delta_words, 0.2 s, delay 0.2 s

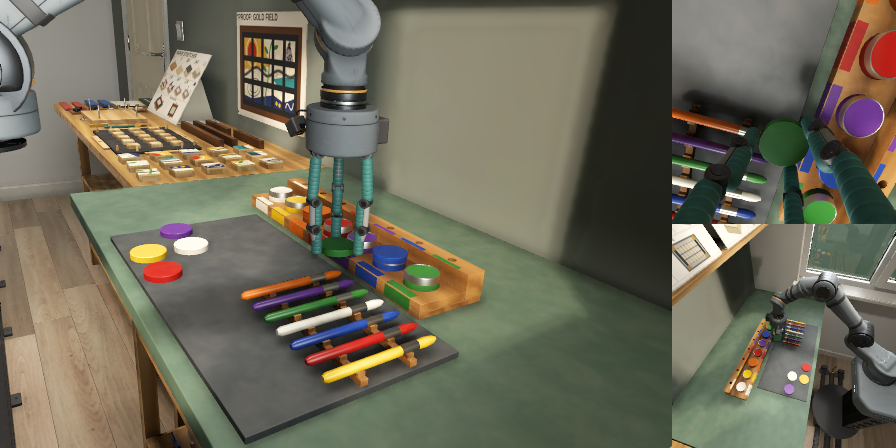R 17 287 721, 1 100 2, -5 -2 100, 54. Base. Camera 1158, 2 34 94, 100 -5 0

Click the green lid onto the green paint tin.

R right 92 down 1 near 27 tipright 1 close 9
